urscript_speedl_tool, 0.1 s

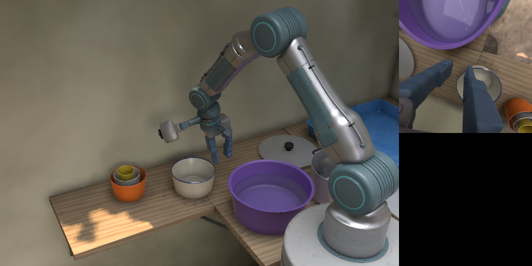R 58 946 1376, 17 98 6, -89 18 -43, 28. Base. Camera 1906, 0 52 85, 100 0 0

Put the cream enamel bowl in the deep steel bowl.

speedl(in_tool([-0.099, 0.214, -0.015, 0.01, -0.06, -0.19]), a=5)
rq_move(176)
set_base([0.000, 0.000, 0.00])
